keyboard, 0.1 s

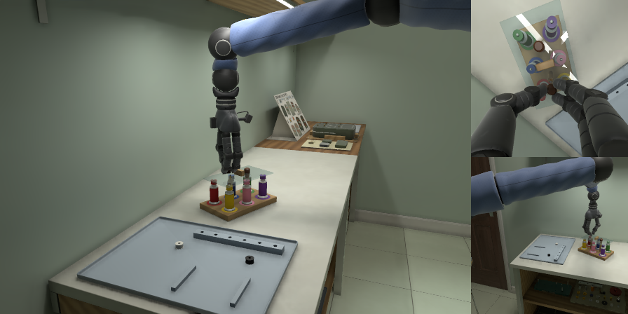R -29 304 1034, 0 100 2, 38 2 -93, 8, tips 0 -15 176, 15 16 178, -15 15 177. Base. Camera 450, 0 26 97, 100 1 0

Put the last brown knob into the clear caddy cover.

> d1 f1 x8
